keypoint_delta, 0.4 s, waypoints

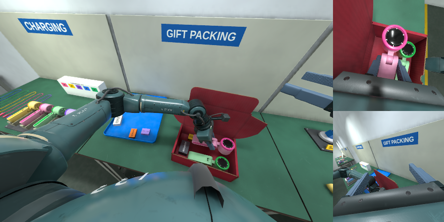R 328 142 242, -51 8 86, 86 1 51, 110. L 211 465 259, 49 85 -19, -36 0 -93, 40. Base. Camera 1354, 0 71 71, 100 0 0

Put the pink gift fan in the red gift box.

R500500500 L500550499502500505498500497 B500500500
